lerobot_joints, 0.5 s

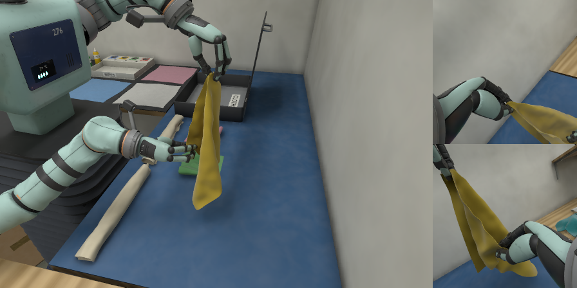R joints 16 24 -34 127 -5 -69 140, 486 -85 177, 65 68 -34, 74 -67 8, 0, tips 13 33 104, 19 42 105, 3 41 104. L joints 114 33 -81 93 93 -94 114, 532 -56 347, 17 -1 -99, -98 7 -17, 0, tips 12 -35 103, 18 -46 105, 3 -44 104. Torso joints 267. Base. Camera 662 -528 527, -21 79 -58, 97 25 0
{"right_j1.pos": 15.6, "right_j2.pos": 24.3, "right_j3.pos": -34.3, "right_j4.pos": 126.8, "right_j5.pos": -5.0, "right_j6.pos": -69.2, "right_j7.pos": 139.6, "right_grip.pos": 0, "right_thumb_x.pos": 12.9, "right_thumb_y.pos": 33.3, "right_thumb_z.pos": 104.2, "right_index_x.pos": 18.6, "right_index_y.pos": 41.5, "right_index_z.pos": 105.2, "right_middle_x.pos": 3.0, "right_middle_y.pos": 41.1, "right_middle_z.pos": 104.4, "left_j1.pos": 114.2, "left_j2.pos": 32.8, "left_j3.pos": -80.9, "left_j4.pos": 93.1, "left_j5.pos": 92.8, "left_j6.pos": -94.5, "left_j7.pos": 114.1, "left_grip.pos": 0, "left_thumb_x.pos": 12.0, "left_thumb_y.pos": -34.9, "left_thumb_z.pos": 103.5, "left_index_x.pos": 17.8, "left_index_y.pos": -45.6, "left_index_z.pos": 105.0, "left_middle_x.pos": 3.2, "left_middle_y.pos": -44.4, "left_middle_z.pos": 103.8, "t1.pos": 267.1, "forward.pos": 0.0, "left.pos": 0.0, "turn_left.pos": 0.0}

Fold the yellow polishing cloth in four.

{"right_j1.pos": 17.5, "right_j2.pos": 39.0, "right_j3.pos": -30.7, "right_j4.pos": 133.4, "right_j5.pos": 13.5, "right_j6.pos": -72.5, "right_j7.pos": 131.5, "right_grip.pos": 0, "right_thumb_x.pos": 13.7, "right_thumb_y.pos": 45.9, "right_thumb_z.pos": 98.7, "right_index_x.pos": 16.9, "right_index_y.pos": 32.1, "right_index_z.pos": 101.2, "right_middle_x.pos": 3.5, "right_middle_y.pos": 38.1, "right_middle_z.pos": 103.1, "left_j1.pos": 114.1, "left_j2.pos": 32.5, "left_j3.pos": -81.3, "left_j4.pos": 94.3, "left_j5.pos": 93.7, "left_j6.pos": -95.0, "left_j7.pos": 115.7, "left_grip.pos": 0, "left_thumb_x.pos": 14.4, "left_thumb_y.pos": -45.5, "left_thumb_z.pos": 99.6, "left_index_x.pos": 17.0, "left_index_y.pos": -36.7, "left_index_z.pos": 101.3, "left_middle_x.pos": 3.3, "left_middle_y.pos": -42.9, "left_middle_z.pos": 103.8, "t1.pos": 267.5, "forward.pos": -0.1, "left.pos": 0.0, "turn_left.pos": 0.0}
